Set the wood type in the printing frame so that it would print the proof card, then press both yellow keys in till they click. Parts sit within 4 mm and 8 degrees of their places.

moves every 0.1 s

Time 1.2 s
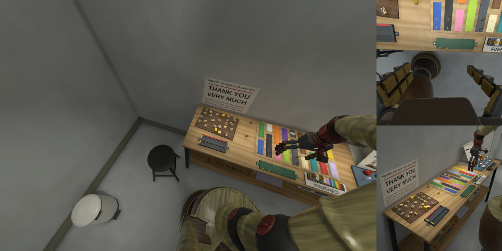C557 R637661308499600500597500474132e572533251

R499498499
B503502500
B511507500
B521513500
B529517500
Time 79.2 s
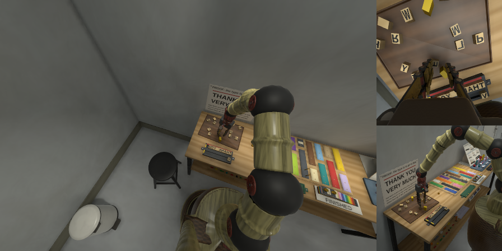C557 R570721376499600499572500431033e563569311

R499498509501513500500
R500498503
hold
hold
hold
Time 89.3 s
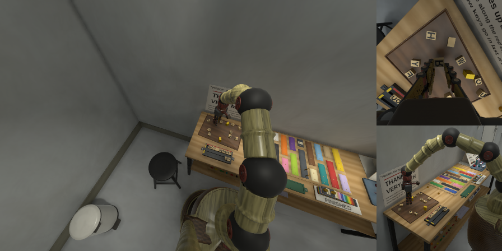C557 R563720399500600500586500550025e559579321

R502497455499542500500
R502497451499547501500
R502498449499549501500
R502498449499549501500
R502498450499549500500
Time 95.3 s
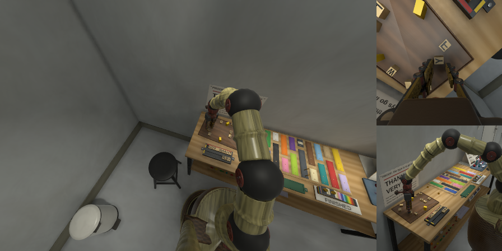C557 R546726393500600500408500460033e549580321

R500516499501500500483
R500509499
R501502499
R501499499
hold
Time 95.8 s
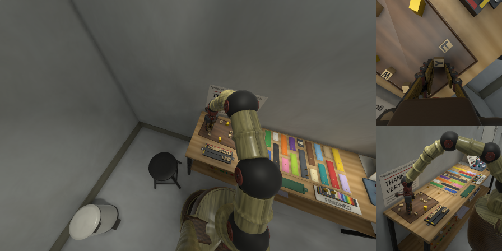C557 R546731393500600500408501460029e549583322

hold
hold
hold
hold
R500486499
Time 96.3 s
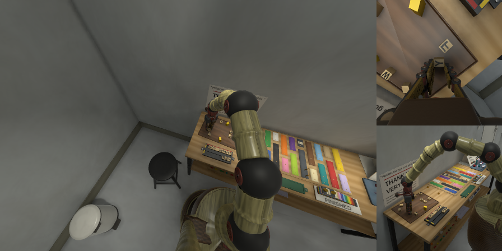C557 R546731393501600500408501460025e549583322

R501474497500499501500
R502470491500497501500
R504477482500494500500
R507485471500490500500
R510493459499485500500
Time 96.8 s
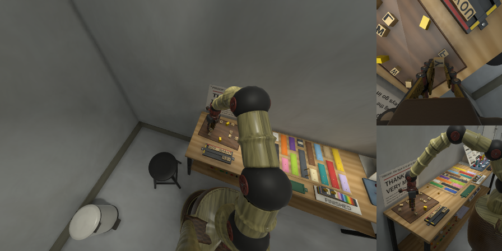C557 R548720384500600501414500449025e551572314

R513497449499481500500
R514498444499480499500
R514498443499479499500
R513498443499479500500
R513498443499479500500
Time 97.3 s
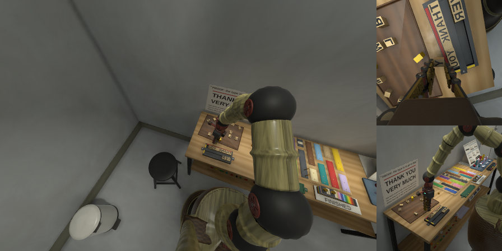C557 R555720354500600501440501420025e554561301

R514499444499479500500
R513499449499481500500
R511500456499484500500
R508505469499489499500
R505510481499493499500
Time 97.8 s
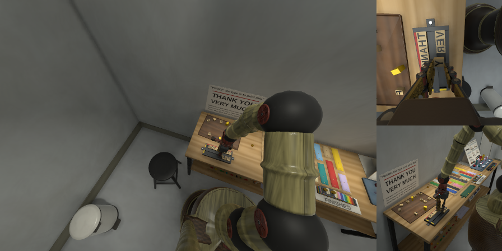C557 R561722333500600501466501406025e558556292

R502507491
hold
R500498499
hold
R501499499
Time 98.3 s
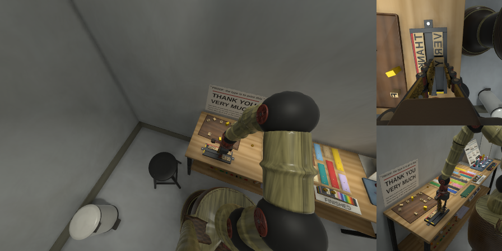C557 R561723331500600500467500406025e558557292

R501505499
R501512499
R501512499
R501509499
R502506498
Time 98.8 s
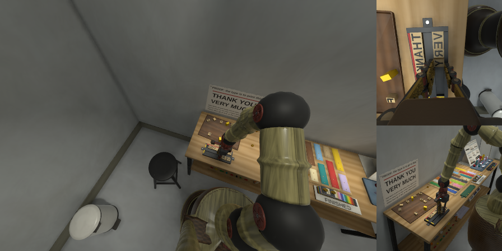C557 R561729331500600500467500406025e558561295

R503505497
R503503498
R502501498
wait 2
R501499498500500500510
R501499498500500500508
hold
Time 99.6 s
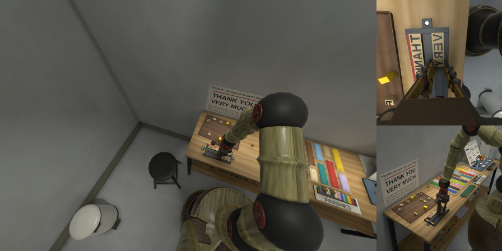C557 R562730331500600500467501406025e559562297

hold
hold
hold
R501493500
R501483500
